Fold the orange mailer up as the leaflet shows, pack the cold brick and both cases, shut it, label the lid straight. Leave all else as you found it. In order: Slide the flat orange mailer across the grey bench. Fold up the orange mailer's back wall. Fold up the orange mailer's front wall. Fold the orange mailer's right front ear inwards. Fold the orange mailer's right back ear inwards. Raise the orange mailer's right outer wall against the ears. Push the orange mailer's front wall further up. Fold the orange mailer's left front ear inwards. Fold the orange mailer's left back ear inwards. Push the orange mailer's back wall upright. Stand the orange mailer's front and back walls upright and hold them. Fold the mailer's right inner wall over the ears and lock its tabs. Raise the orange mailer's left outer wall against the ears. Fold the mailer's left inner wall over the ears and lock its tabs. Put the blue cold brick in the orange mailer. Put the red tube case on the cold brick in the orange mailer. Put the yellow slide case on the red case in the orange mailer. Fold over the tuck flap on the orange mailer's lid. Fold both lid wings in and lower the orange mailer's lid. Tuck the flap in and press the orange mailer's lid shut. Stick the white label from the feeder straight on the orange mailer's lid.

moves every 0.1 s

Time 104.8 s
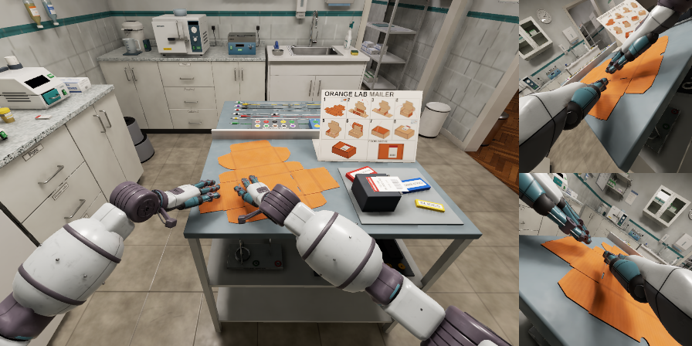C538 R497654396494597523474476594035t572628591i537677619m506689626e595630286 L446653387509598517456519412034t573372592i537325623m506311626e373626259 E500538

R503511497 L502516499
R502512498498500500500 L501515500
R501515499 L501515500
R500515500 L500514500
R500510499 L500510499
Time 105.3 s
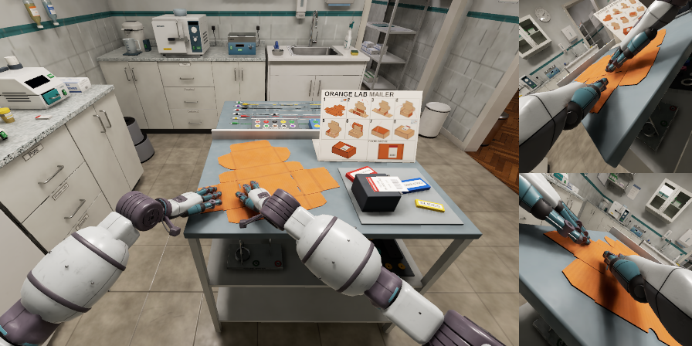C538 R498660395494598521475479594036t572628591i537678619m506692623e595632284 L447661387509598517456519412034t573372592i537325623m506310625e375629257 E500538

R500506500m501498502
Li500498497
Ri500499501m501496505
R500503500498500499500m501495506 Li501498496m501502502
R499504497 L498504499499501501500i501498496
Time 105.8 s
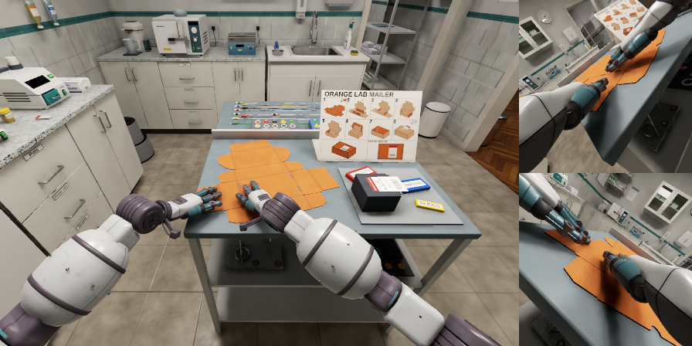C538 R498661395494597522475477594037t572628591i538678618m506692622e595632283 L447661387509598518456520413035t573372592i537324622m506309624e375629256 E500538

R497505493498501499500i500498502m501494507 L496505496499502501500i501498495
R493505483498503499500 L493505489499503501500m501502503
R489505473497505499500m501492509 L489503482498505500500i500501498m501504505
R487504466497505499500 L487502478498506500500i500499497
R486504465497505499500i501497504m501491510 L486502478498506501500i500502503m500506507
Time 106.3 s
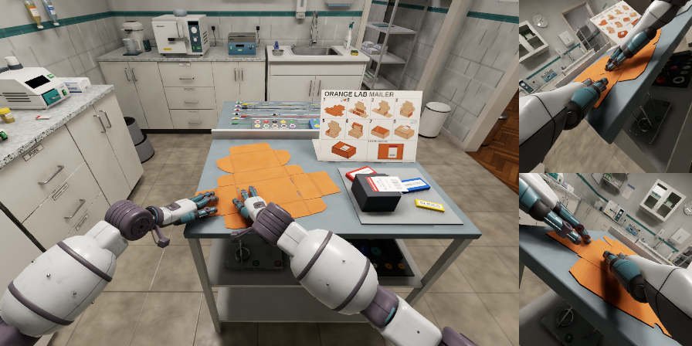C538 R495661386495597523481477595037t572628591i537678618m506692622e592637278 L443662380510598518450521416036t573372592i538322617m507308623e368626251 E500538

R487505466497506499500m501491510e491512487 L486502478498506501500m500506507
R487505466497506499500m501491511e490511488 L486502478498506501500i499503505
R487505466497506499500i500497503m501490511e488511487 L487503478498506500500i499501503m499507508
R487505466496506499500e486512487 L487503478498506500500
R487505466496506499500m501489511e486512487 L487503478497506501500i500500501m499507508
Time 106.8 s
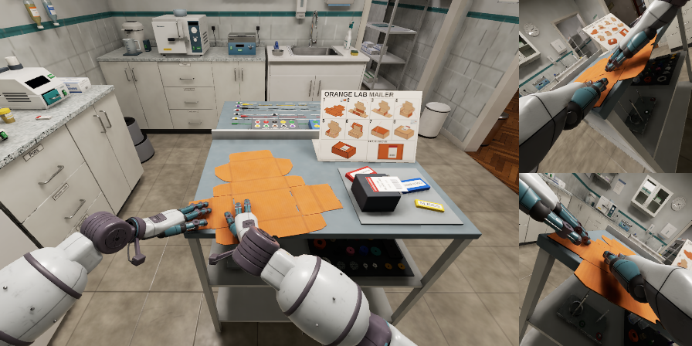C538 R488661369497597524492476597036t572628591i538677620m507691624e587644270 L436662369512598518441522422035t573372592i537323620m507309624e358618242 E500538

R488505466496506499500e485512487 L487503479497506501500i500499499
R489505469496505499500m500489511e486510488 L489503481497505501500i500499498m499507508
R490505473496504499500m499489512e487508490 L491503483497504501500i500499498
R493506480496503499500 L493503487497503501500i500500499m499508508
R495506486 L495504491497502501500i500500501
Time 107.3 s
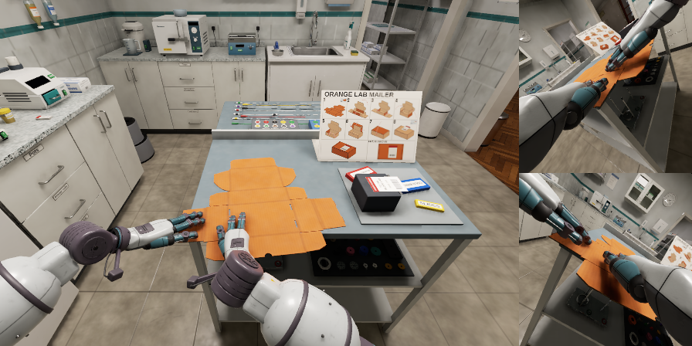C538 R483661354500597524500476597035t572628591i538677620m507691624e582649263 L432662360514598516435522428036t573372592i538322618m506310625e350611235 E500538

R498505493496501500500 L497504495
Rm499489512 Li500501501m500507508
Ri500499501m499488512
Li500500499m500508509
R500506499 Li500500499
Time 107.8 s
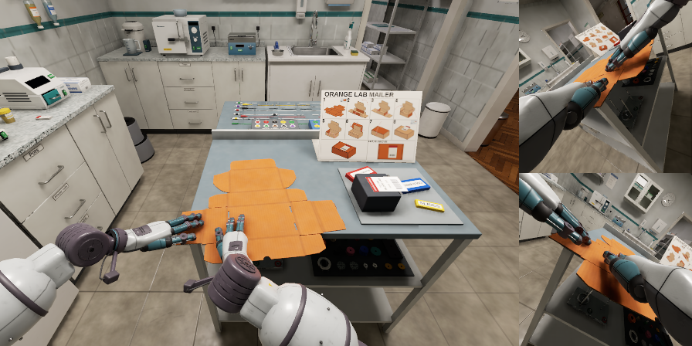C538 R483661353500597524500476597035t572628591i538676620m507690625e581649262 L431662358514598516434522428035t573372592i537323619m506310625e350610234 E500538

R500506498496501500500i499500501 L499504500498501502500i501500500
R499506497496502500500m499488512 L498505501498502502500i500500501
R496505495496504500500i499500501 L496505503497504502500m500509509
R494505493496507500500i500500499 L495505505497505502500
R493505493496507500500i500499500 L494505506497506502500
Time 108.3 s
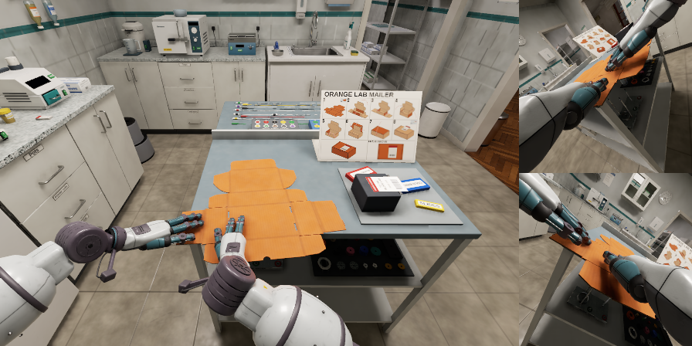C538 R481661351501597524505476597035t572628591i537677620m507690625e577651262 L430662360515598516431522432035t573372592i538323620m506310625e349609236 E500538

R494506493496506500500i500501498m499488512 L495505506497506502500m500509509
R496506494496504500500i501501498m499488512 L497505504497504502500m500509509
R497506495496503500500 L499505502496502502500m499509510
R499506496 L499505501
Ri501502497
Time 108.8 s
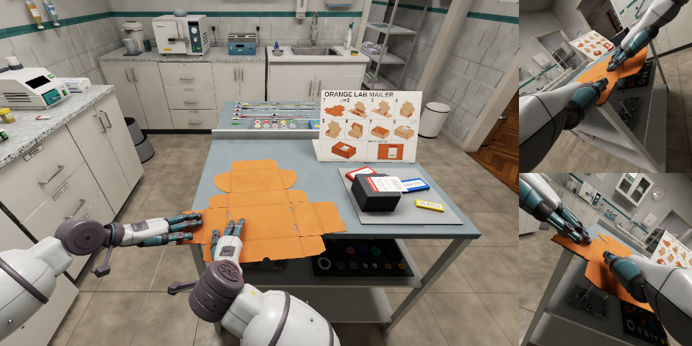C538 R479661349503597524512476596034t572628591i537676621m506690626e573652261 L429662361517597516427523436035t573372592i538323620m507311626e350609238 E500538

Lm499508508
Ri500502496
R500504500i500502496
R500497500i500502496 Lm499507508
R501489501496499501500i501503494m500488512e499497509
R505485506495496501500i501503495m500490510e505493513
